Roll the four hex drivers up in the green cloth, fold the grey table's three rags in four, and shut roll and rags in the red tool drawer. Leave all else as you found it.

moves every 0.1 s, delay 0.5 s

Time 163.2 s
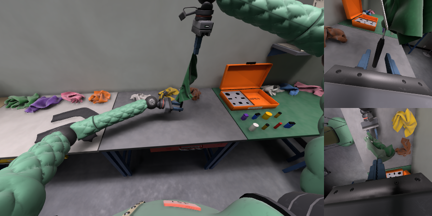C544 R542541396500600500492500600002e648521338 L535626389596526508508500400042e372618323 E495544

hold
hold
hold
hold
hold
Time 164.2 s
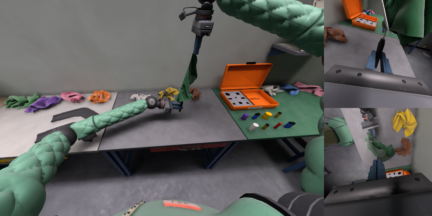C544 R542541396500600500492500600002e648521338 L535626389596526508508500400014e372618323 E495544

R498494498e496495502 L499501499
R498493498e497490500 L500501498
R499492498e497490500 L500502498
R499491499e497490500 L499503498
R499491499 L499504499
R499491499 L499504499
R499491499 L500504499e504504500
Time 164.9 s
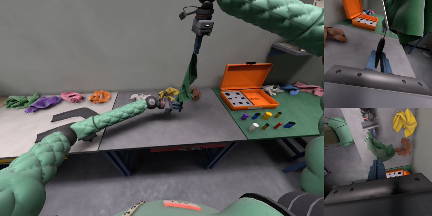C544 R542540396500600500492500600002e648518337 L535626389596526508508500400014e372618323 E495544

R499491499 L500504499
R498490498 L499503499
R498490498 L499503498
R498491498 L499503498
R499493499 L500502499
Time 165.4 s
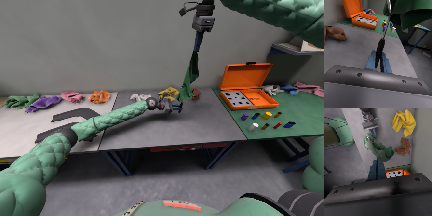C544 R542536396500600500492500600002e648514337 L535629389596526508508500400014e373620322 E495544

R499494499 L500501499
L499500499
R499497498 L499499499
hold
hold
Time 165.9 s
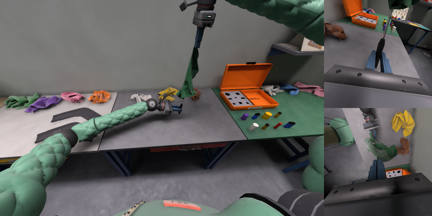C544 R542533396500600500492500600002e647513337 L535631389596526508508500400014e373621322 E495544

hold
hold
hold
hold
hold
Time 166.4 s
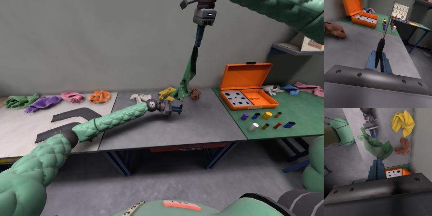C544 R542532396500600500492500600002e647513337 L535632389596526508508500400014e373621321 E495544

hold
hold
hold
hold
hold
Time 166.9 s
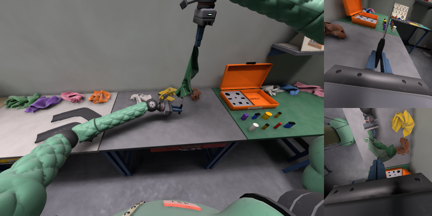C544 R542532396500600500492500600002e647513337 L535632389596526508508500400014e373621322 E495544

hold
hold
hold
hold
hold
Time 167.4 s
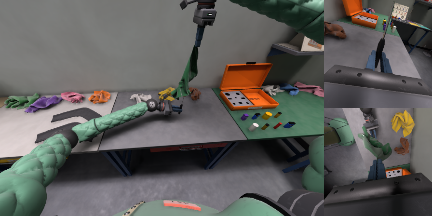C544 R542532396500600500492500600002e647513337 L535632389596526508508500400014e373621322 E495544

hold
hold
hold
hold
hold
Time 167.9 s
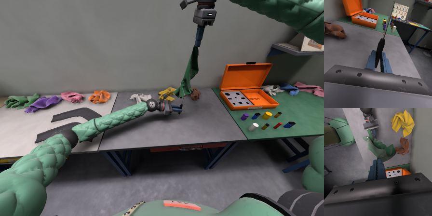C544 R542532396500600500492500600002e647513337 L535632389596526508508500400014e373621322 E495544

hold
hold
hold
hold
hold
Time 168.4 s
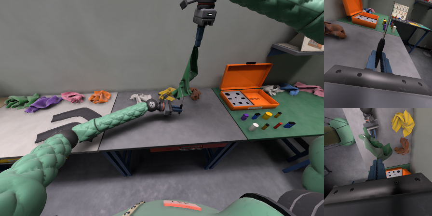C544 R542532396500600500492500600002e647513337 L535632389596526508508500400014e373621322 E495544

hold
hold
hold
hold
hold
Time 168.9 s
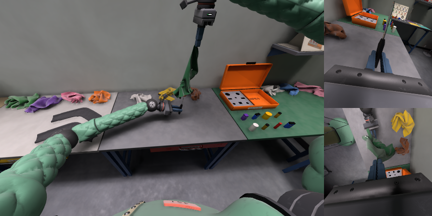C544 R542532396500600500492500600002e647513337 L535632389596526508508500400014e373621322 E495544

L496498497500500501500
L491497496500500502500
L483495494500500505500
L477495491500500507500
L470495489500500509500e475473500
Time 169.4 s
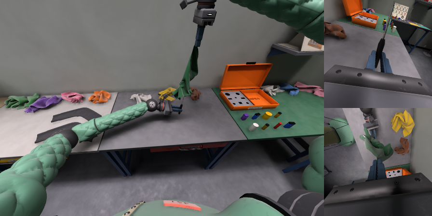C544 R542532396500600500492500600002e647513337 L535632389596526508508500400014e373621322 E495544

L467495487499500510500e474472499
L464494487499500511500e473471497
L465496486499500510500e475475494
L465498486499501510500
L464499486499501511500
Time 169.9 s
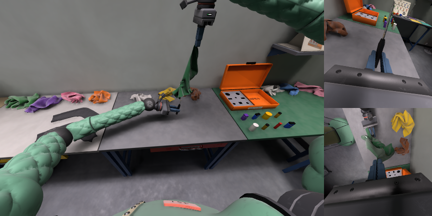C544 R542532396500600500492500600002e647513337 L528631387594533508508500400014e364612321 E495544

R499499498500501500500 L463501485498500513500
R499500498500503500500 L461502484499500516500
R499502497500507500500 L459503483499500517500e480471493
R500503497500510500500 L458503482498500517500e481472492
R501504497500512500500 L456504481498500517500e482474490
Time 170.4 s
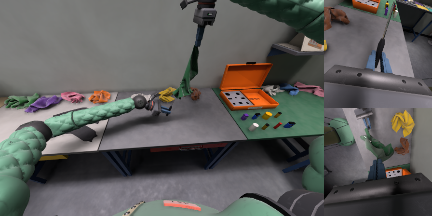C544 R542532396500600500492500600002e648513337 L510630381587550507508500400014e350598317 E495544

R501506497500514500500 L454505479498501518500e482475489
R501507497500515500500 L453506479498501518500
R501507497500515500500 L453506479498500518500
R501505497500514500500e499500501 L455506480499500517500
R501506496500515500500 L455507479499500518500
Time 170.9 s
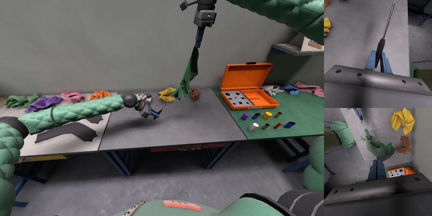C544 R542533396500600500502500600002e649513336 L490632373570571506509500400014e338584312 E495544

R501506496501515500500 L457507480498501518500
R501506497500515500500 L459507481498501518500
R502506497500514500500 L462507483498500517500e495487496
R502506497500514500500 L464507483498500517500
R502506497500514500500 L469507485498500517500
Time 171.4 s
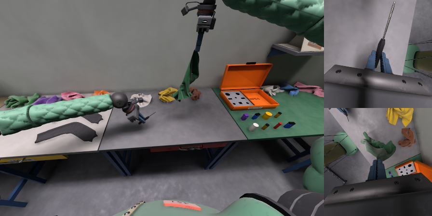C544 R543538395500600500528500596002e650513335 L467635363546589505509501400014e329573303 E495544

R502506497500515500500 L472507487498500518500
R502506496500515500500e499500501 L478507489499500518500
R502506496500515500500e499500501 L482508491499500517500
R501506497500515500500e500501501 L488509493499501514500
R501507497500514500500 L493511495499501509500
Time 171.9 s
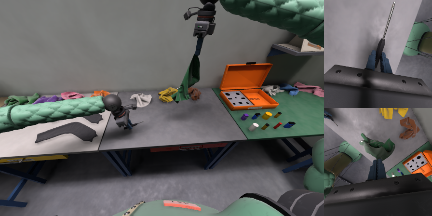C544 R544541394500600500552500586002e652514334 L447639354517598502508500400014e325567299 E495544

R501507497500515500500 L494514496499500506500
R501506496500515500500 L495516496499500505500
R501506496500515500500 L496516496499500505500
R501506496500514500500 L498515497500500504500
R502506497500514500500 L499510498
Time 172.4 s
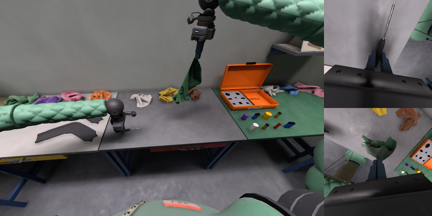C544 R544546393500600500572500569002e653514333 L437644350491600500508501400015e328566304 E495544

R502505497501515500500 L500505499500500501500
R501506497501515500500e499500501 L500502499500500501500
R501506496500515500500 L500500499500500501515
R501506496500515500500
R501506497500515500500
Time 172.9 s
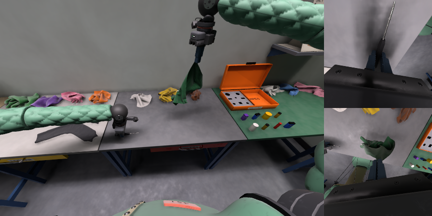C544 R545550392500600500587500548002e654515332 L435652349483598499508500400015e330570306 E495544

R502506497500514500500
R502507497500514500500
R501506497500514500500 L501497500500500499500
R501506496500515500500 L503493501500500498505
R501506496500515500500e499499501 L505487503501500496500
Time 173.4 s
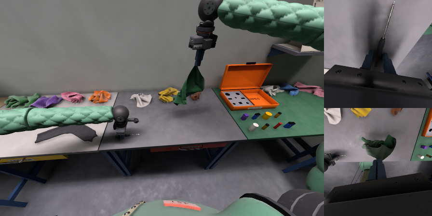C544 R546554391501600500597499523002e656515330 L435653349481598498508500400030e330570306 E495544

R501506496501515500500 L508481505501500494510
R501505497501514500500 L510476507501500493500
R501506497500515500500 L511474508501500492504e499490501
R501507497500515501500 L510475508501500492500
R501506497500514501500 L509478506500500493500
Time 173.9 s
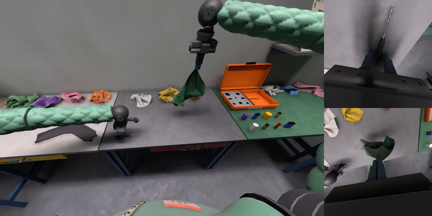C544 R547558390501600500600499498002e657516329 L436652349483599498508500400030e330570306 E495544

R502505497500513500500 L507484504500500495500
R501504497500511500500 L505489502500500497500
R500503497500508500500
R500501498500505500500
L500499499
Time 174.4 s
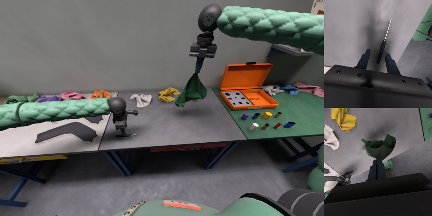C544 R547562389500600500596500472002e658517328 L441640353496600500508500400044e328565305 E495544

hold
hold
hold
hold
R501499499500501500500
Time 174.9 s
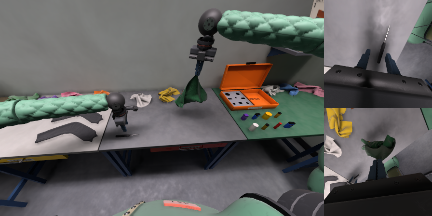C544 R548564388500600500591500458002e659518328 L443637354500600500508500400044e328565305 E495544

hold
hold
hold
hold
hold
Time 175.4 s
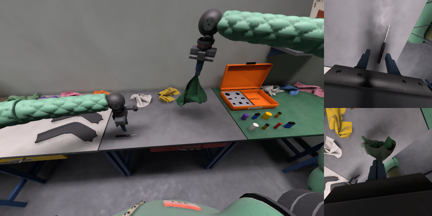C544 R548564388500600500591500458002e659518328 L443637354499600500508500400044e328565305 E495544

hold
hold
hold
hold
hold
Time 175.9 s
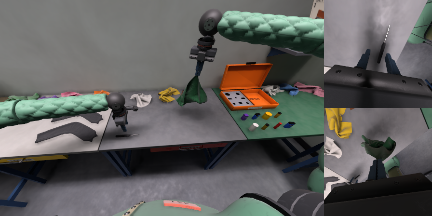C544 R548564388500600500590500457002e659518328 L443637354499600500508500400044e328565305 E495544

hold
R500500500501498500500
R501503502501496500500
R502507506500493500500
R502511509500490500500
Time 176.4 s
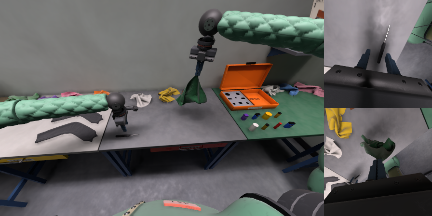C544 R548564388500600500590500457002e659518328 L443637354499600500508500400044e328565305 E495544

R503516511500486500500e495508508
R504518512500485500500e495508508
R504519512500484500500
R503518510501484500500
R504519509501483500500
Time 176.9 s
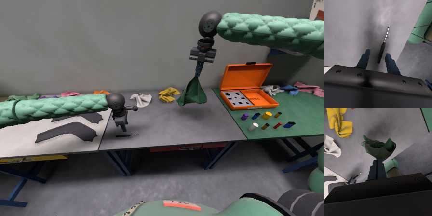C544 R549567390500600500593500464002e659520329 L443637354499600500508500400044e328565305 E495544

R505518508501483500500
R505519506500483500500
R504519504500484500500 L500498499501500500503
R504518503500484500500e498508504 L502498501
R504518501501484500500 L505497503500500499504
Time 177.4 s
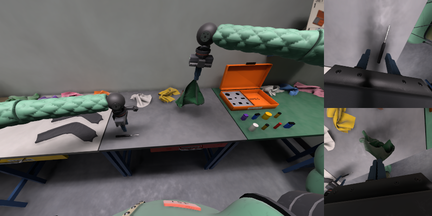C544 R550577396500600500600500491002e658525330 L443637354499600500508500400044e328565305 E495544

R504518500501484500500 L510496506
R505519498500483500500 L515495510500500500504
R505520497500483500500 L520494513
R505520496500484500500 L522493514500500500505
R505519495500484500500 L523493514
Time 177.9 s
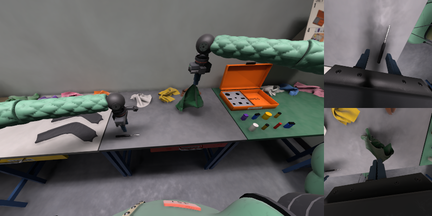C544 R553588400500600500598500520002e659529330 L443637355500600500508500400050e329565306 E495544

R505519494500483500500 L523493515500500500504e522499526
R505518493501483500500 L523493515
R505518493501484500500e499507501 L522492515501500500505
R505519492500484500500e501508500 L522492515
R505518492500484500500e499508501 L522492515500500500505
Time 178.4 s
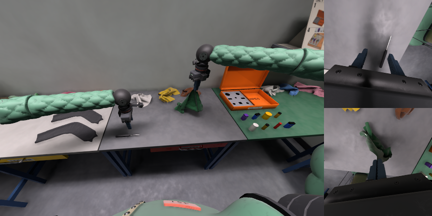C544 R555598399500600500588500548002e661535329 L452634361500600500508500400059e337565316 E495544

R505518492500484500500 L522493515
R506517492500484500500 L522494515500500500504
R506516492500485500500 L522492515
R506517490500486500500 L523493515501500499505
R507517489500486500500 L522493515e524499518
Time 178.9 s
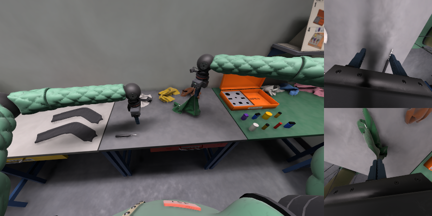C544 R558609396500600500570500571002e664539326 L464631369500600500508500400073e347564327 E495544

R507516489501486500500 L522492515500500500504e526498519
R508516488500486500500 L522492515e527498519
R508517487500487500500 L522493514500500500505e525500517
R508515487500487500500 L522492515
R508515486500486499500 L522492515501500500504
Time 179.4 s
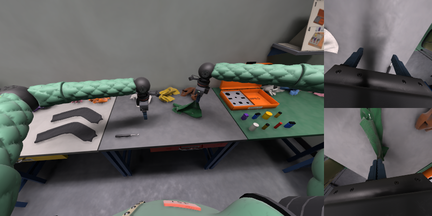C544 R561618392500600500549500587002e666542323 L476628377500600500508500400082e358564336 E495544

R509515485500486499500 L522493515
R510515484500486500500 L522492515500500499504
R510514484500486500500 L520493513500500499500
R510514483500487500500 L517494511
R509513484500488500500 L512496508
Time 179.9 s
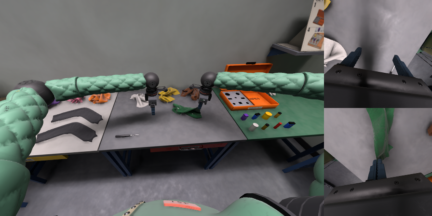C544 R566628386499600500526500597002e670546318 L487625385500600500508500400095e370562344 E495544

R508510486500490500500 L507497505
R505506490500492500500
R503503493500495500500
hold
hold
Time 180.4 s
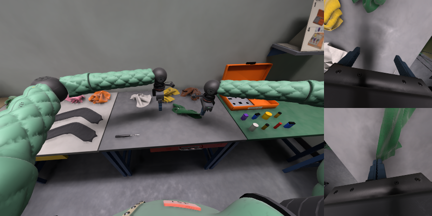C544 R571636378500600500502500600002e674549311 L498622393500600500508500400099e379562350 E495544

hold
hold
hold
hold
hold
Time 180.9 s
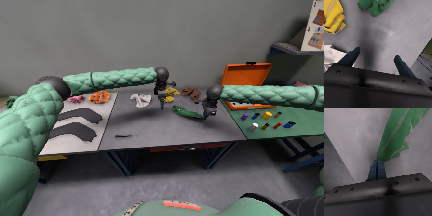C544 R573639375500600500492500600002e676550309 L499622394500600500508500400099e380562350 E495544

hold
hold
hold
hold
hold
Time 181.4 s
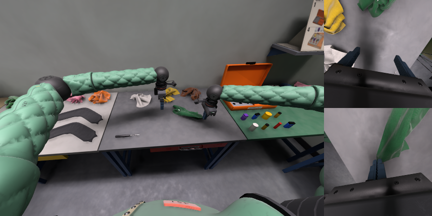C544 R573639375500600500492500600002e676550309 L499622394500600500508500400099e380562350 E495544

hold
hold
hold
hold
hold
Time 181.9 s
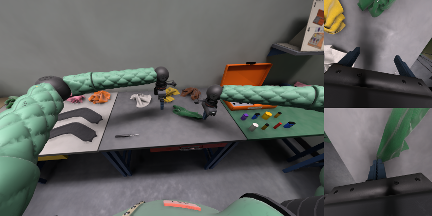C544 R573639375500600500492500600002e676550309 L499622394500600500508500400099e380562350 E495544

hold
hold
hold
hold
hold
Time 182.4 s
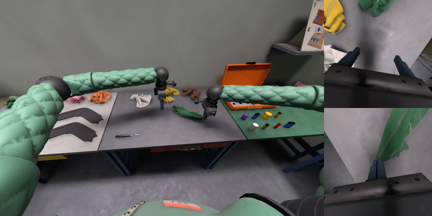C544 R573639375500600500492500600002e676550309 L499622394500600500508500400099e380562350 E495544

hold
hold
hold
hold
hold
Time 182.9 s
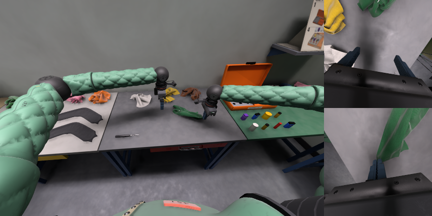C544 R573639375500600500492500600002e676550309 L499622394500600500508500400099e380562350 E495544

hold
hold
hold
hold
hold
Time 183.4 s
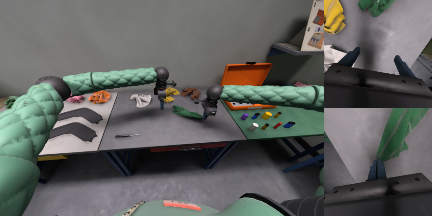C544 R573639375500600500492500600002e676550309 L499622394500600500508500400099e380562350 E495544

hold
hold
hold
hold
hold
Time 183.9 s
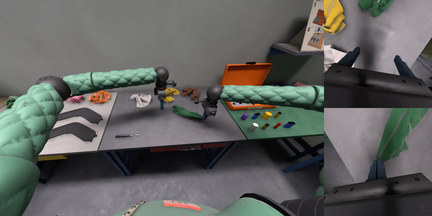C544 R573639375500600500492500600002e676550309 L499622394500600500508500400099e380562350 E495544

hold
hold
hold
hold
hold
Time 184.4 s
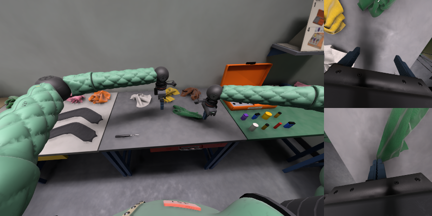C544 R573639375500600500492500600002e676550309 L499622394500600500508500400099e380562350 E495544

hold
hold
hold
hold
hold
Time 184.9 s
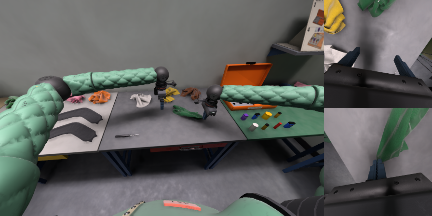C544 R573639375500600500492500600002e676550309 L499622394500600500508500400099e380562350 E495544

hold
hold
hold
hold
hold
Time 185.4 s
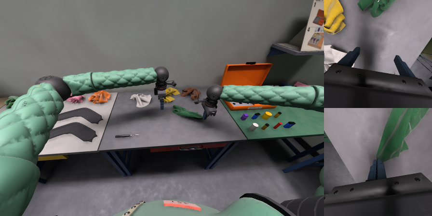C544 R573639375500600500492500600002e676550309 L499622394500600500508500400099e380562350 E495544

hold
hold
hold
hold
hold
